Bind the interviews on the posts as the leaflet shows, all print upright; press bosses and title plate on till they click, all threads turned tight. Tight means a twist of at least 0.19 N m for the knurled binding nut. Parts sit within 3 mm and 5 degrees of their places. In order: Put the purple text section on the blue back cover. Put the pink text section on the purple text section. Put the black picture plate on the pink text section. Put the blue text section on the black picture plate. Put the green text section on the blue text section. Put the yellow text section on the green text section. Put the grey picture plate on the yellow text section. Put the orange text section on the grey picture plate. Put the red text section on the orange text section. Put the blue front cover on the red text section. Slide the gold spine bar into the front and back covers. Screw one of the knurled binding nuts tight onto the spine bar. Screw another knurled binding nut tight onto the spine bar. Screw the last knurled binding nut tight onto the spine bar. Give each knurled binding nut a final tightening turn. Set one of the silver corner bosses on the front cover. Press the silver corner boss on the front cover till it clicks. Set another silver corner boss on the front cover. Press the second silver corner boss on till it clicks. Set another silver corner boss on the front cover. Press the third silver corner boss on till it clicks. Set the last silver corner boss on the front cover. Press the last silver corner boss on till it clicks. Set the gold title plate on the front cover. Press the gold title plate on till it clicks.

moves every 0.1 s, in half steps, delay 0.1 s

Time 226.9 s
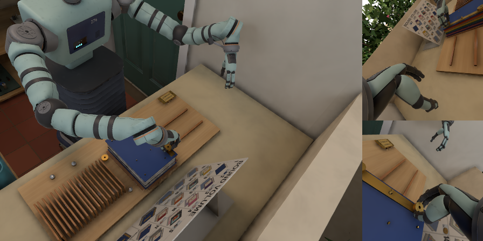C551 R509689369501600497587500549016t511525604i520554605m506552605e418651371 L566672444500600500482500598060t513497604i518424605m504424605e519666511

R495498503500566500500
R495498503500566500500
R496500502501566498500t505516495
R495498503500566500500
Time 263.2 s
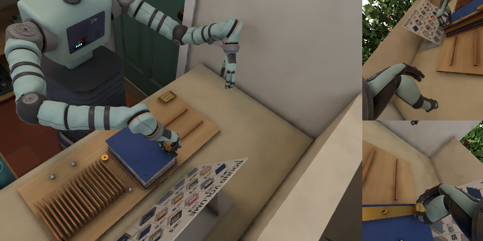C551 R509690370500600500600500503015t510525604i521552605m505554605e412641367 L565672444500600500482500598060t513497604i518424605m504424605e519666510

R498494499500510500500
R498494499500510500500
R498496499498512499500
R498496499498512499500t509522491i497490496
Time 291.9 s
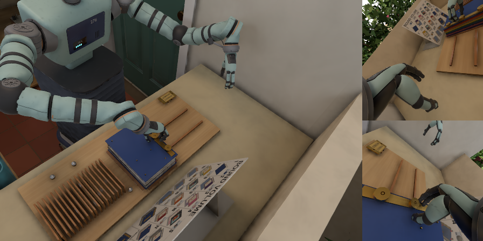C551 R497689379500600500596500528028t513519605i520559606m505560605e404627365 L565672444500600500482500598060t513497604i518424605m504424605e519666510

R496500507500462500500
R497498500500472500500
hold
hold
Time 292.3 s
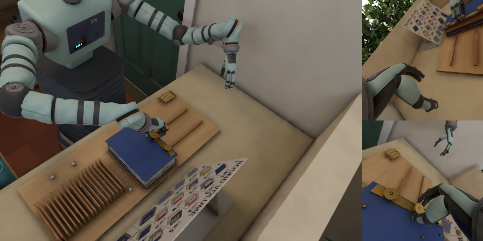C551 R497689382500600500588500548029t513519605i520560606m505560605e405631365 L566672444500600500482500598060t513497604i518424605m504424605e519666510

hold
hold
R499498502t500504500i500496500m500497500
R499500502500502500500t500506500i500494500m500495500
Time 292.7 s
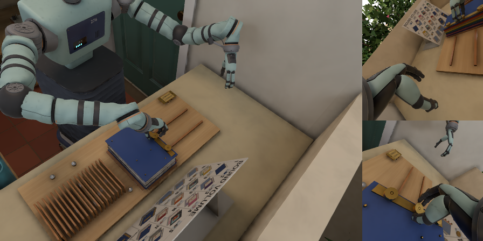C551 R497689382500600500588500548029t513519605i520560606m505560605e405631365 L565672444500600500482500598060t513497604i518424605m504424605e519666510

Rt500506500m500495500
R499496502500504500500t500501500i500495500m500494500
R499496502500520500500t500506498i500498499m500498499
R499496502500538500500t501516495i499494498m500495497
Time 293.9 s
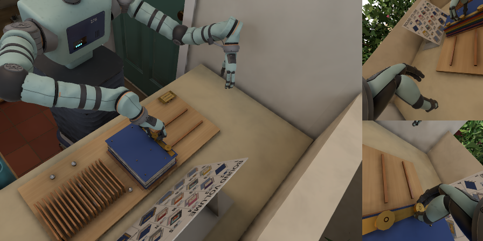C551 R497690382500600500599500483016t511525604i520553605m505554604e407617368 L565672444500600500482500598060t513497604i518424605m504424605e519666510

R500494500500536500500t506521493i498490497m500491497
R500494500500536500500t507523491i497489496m500490496
R500494500500536500500t507524490
R500496500498536499500
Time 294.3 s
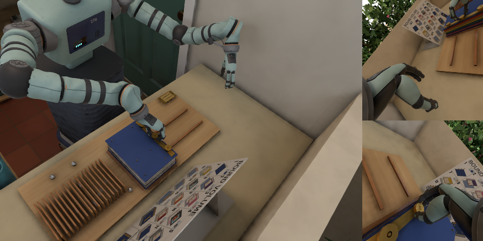C551 R497689382500600500590500457016t510525604i521552605m505553605e410616370 L565672444500600500482500598060t513497604i518424605m504424605e519666510

R500496500498536499500t508525490e530490517
R498494499499536502500
R498494499499538502500
R498496499500536500500
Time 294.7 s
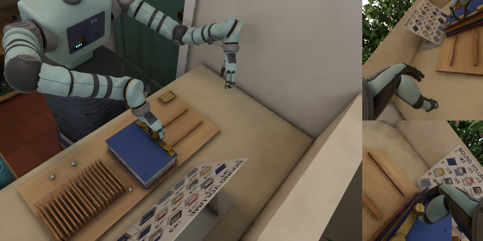C551 R497689382500600500576499435016t509525604i520552605m505554605e415613373 L565672444500600500482500598060t513497604i518424605m504424605e519666510

R498494499500522500500
Rt511525490
R499496502
hold
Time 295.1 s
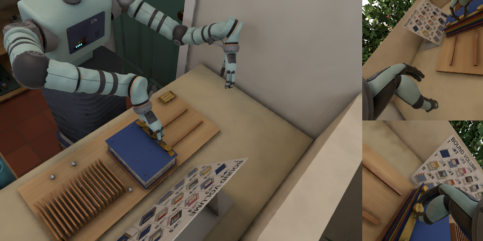C551 R497689382500600500564499423015t509525604i520553605m505552604e418612375 L565672444500600500482500598060t513497604i518424605m504424605e519666510

hold
R499496502500506500500
R500496503500512500500t512525490i498488496
R500496503502514501500
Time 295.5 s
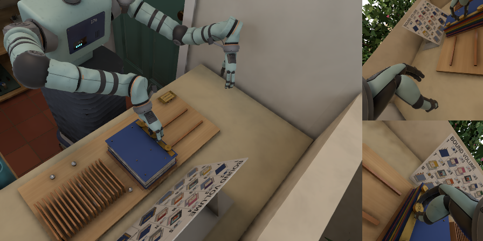C551 R496689382501600499561499421015t509525604i520553605m505552604e419612375 L565672444500600500482500598060t513497604i518424605m504424605e519666510

R500496503502514501500
R500496503500514500500
R500496503500514500500
R500496503500514500500t513524491m499492497
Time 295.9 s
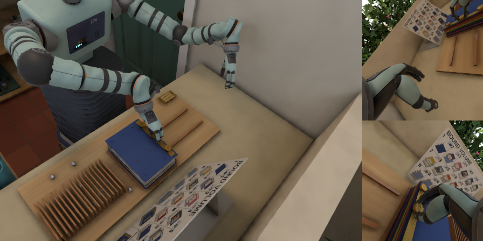C551 R496689382501600499553499415015t509525604i520553605m505552604e421611377 L565672444500600500482500598060t513497604i518424605m504424605e519666510

R500496503500514500500
hold
R500496503502504501500t514523491i498489496
hold
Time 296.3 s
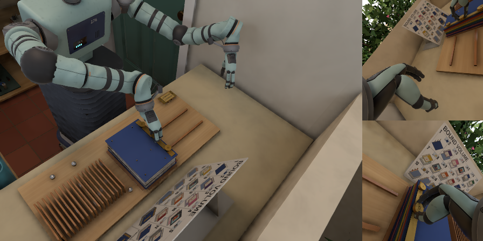C551 R496689382501600499547499412015t509525604i520553605m504552604e423611378 L565672444500600500482500598060t513497604i518424605m504424605e519666510

Rt514522492m500493497
Rt511517495i498492498m500495498
R502496501t503506499i499497499m500498499
Rt499500500i500501500m500501500
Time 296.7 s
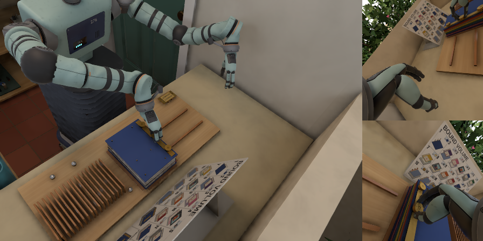C551 R496689382500600500546500411016t510524604i520553605m504552604e423611378 L565672444500600500482500598060t513497604i518424605m504424605e519666510

R499496502t500499500
R499494502i500502500m500502500
R499486502t502499500i500503500m500503500
R497478503500498500500t502495499i500506500m500506500
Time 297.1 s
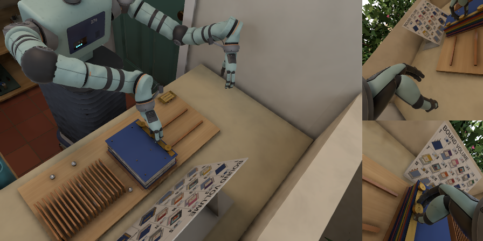C551 R497689382500600500546500411020t508521605i520554605m504554605e423611378 L566672444500600500482500598060t513497604i518424605m504424605e519666510

R493478505500488500500t503493499i500507500m500507500
R490484510500474500500t503495500
R483490514500448500500m501503500
R475492521502424501500e438512462
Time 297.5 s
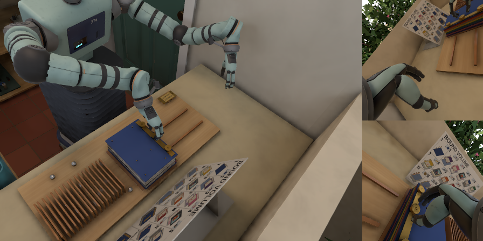C551 R496685383500600500559500420033t512516604i520561605m504561605e419609377 L566672444500600500482500598060t513497604i518424605m504424605e519666510

R473492524502412501500t501501500
R471494526500410500500
R474498525500412500500
R474500525503412500500
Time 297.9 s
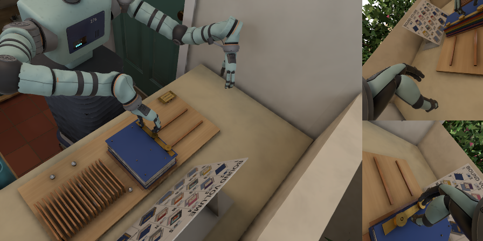C551 R490684388500600499596500473033t513516604i520562605m505562605e405612369 L565672444500600500482500598060t513497604i518424605m504424605e519666510

R474502525503410500500
R475504524501414498500
R483506517501438498500
R490510512503464500500
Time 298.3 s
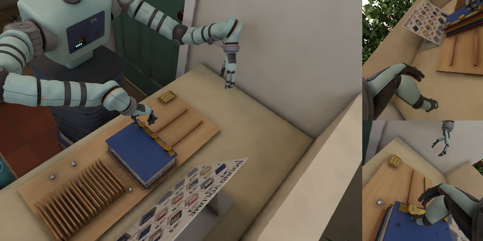C551 R485685393500600499594500535033t513516604i520562605m505562605e397617365 L565672444500600500482500598060t513497604i518424605m504424605e519666510

R494514508502482501500
R496516505
R499510502500496500500
R499502502500486500500
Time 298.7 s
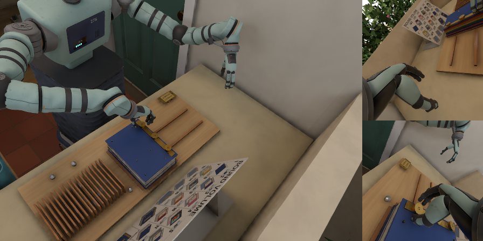C551 R484689394500600499589500547033t513516604i520562605m505562605e397622364 L565672444500600500482500598060t513497604i518424605m504424605e519666510

R499498502500450500500
R497500500502414501500
R499498502502398501500e559550510
R500496503500400500500
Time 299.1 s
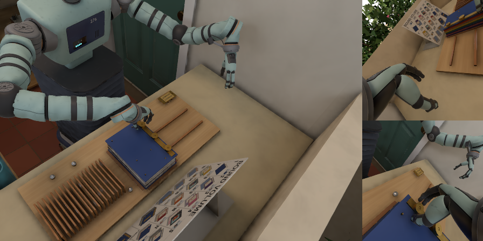C551 R484690394500600500558501581033t513516604i520562605m505562605e400630364 L565672444500600500482500598060t513497604i518424605m504424605e519666510

R499496504500438500500
R497496503500480500500
hold
hold
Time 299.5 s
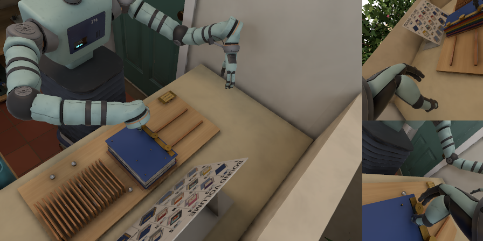C551 R484689394500600500524500597033t513516604i520562605m505562605e409634366 L566672444500600500482500598060t513497604i518424605m504424605e519666510

hold
hold
hold
hold
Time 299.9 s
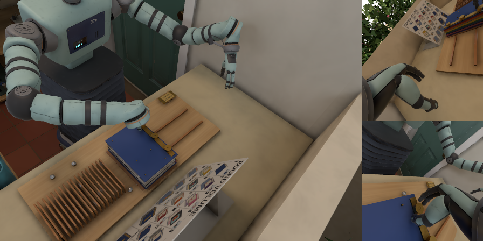C551 R484689394500600500524500597033t513516604i520562605m505562605e409634366 L566672444500600500482500598060t513497604i518424605m504424605e519666510

Rt500505500i500495500m500495500
R497496503t500510500i500490500m500490500
Rt500505500i499498500m500498500
R499498502500502500500t500500501i500499500m500500501
R499498502500522500500t500498500i500497500m500497500
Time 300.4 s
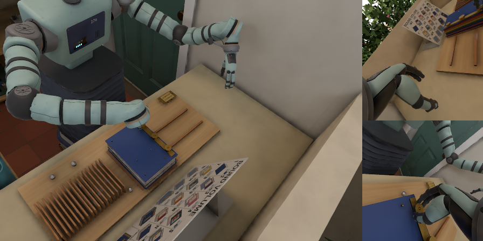C551 R484689394500600500524500597021t513522604i520555605m505555605e409634366 L565672444500600500482500598060t513497604i518424605m504424605e519666510

R497498503500546500500t500507498i500495499m500496499
R496496502500554500500t501517495i499491498m499491497
R497496500500554500500t502526491i498488496m499489495
R499496502500556500500t504524491m499489495
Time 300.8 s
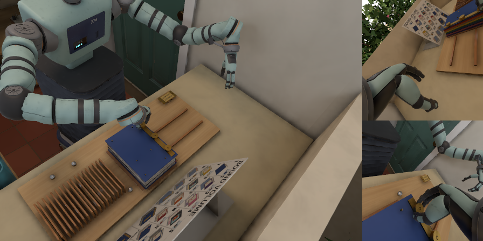C551 R484689394500600500550500586019t512523604i520553605m505554605e404632364 L565672444500600500482500598060t513497604i518424605m504424605e519666510

R499496502498554499500t505524492i498488496m500489496
R499496502498546499500
R499496502500540500500t507520493i498489496m500491496
R497496503500538500500t507516495i498492497m500493497
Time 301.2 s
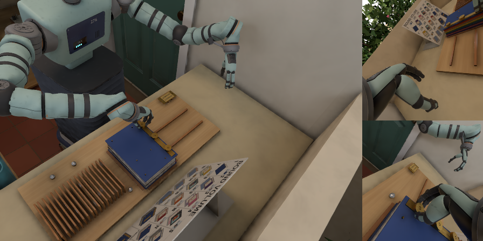C551 R484689394500600499580501560015t509525604i521553605m505552604e398627363 L565672444500600500482500598060t513497604i518424605m504424605e519666510

R497496503500536500500
R499496502500534500500t508518494i498491497
R499496502500536500500t508520493i498490497m499491496e506470508
R497496503500536500500t509523492i498489497m499490496
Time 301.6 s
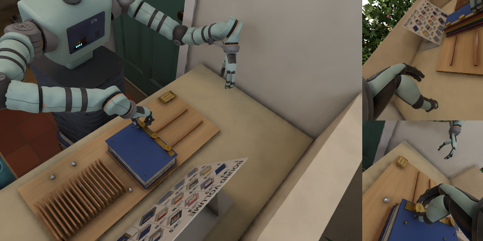C551 R484689394500600500593500536016t509524604i520553605m506553605e397621364 L565672444500600500482500598060t513497604i518424605m504424605e519666510

R497496503500536500500t509524491i497488496m499489495
R497496503500536500500
R499498504500536500500
R500498503500538500500
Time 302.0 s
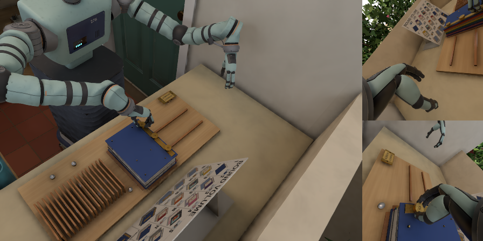C551 R484689394500600500600500509015t509525604i520553605m505553604e398617365 L565672444500600500482500598060t513497604i518424605m504424605e519666510

R497496503500538500500
R497496503499536502500t511524491m500490496
R500496503497534500500
R499496502498522499500
